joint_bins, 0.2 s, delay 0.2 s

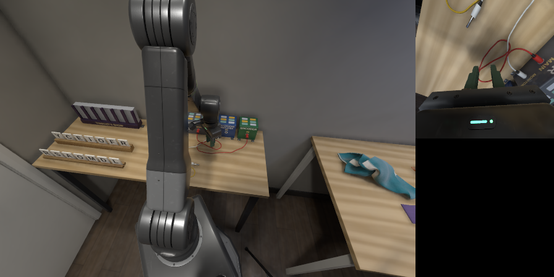R joints 32 38 103 0 38 53, 374 -277 94, 0 0 -100, 100 7 0, 25. Torso joints 462. Camera -98 -35 721, 60 -29 -75, -43 -90 0

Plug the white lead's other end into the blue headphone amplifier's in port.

111 125 144 127 115 203 59 128
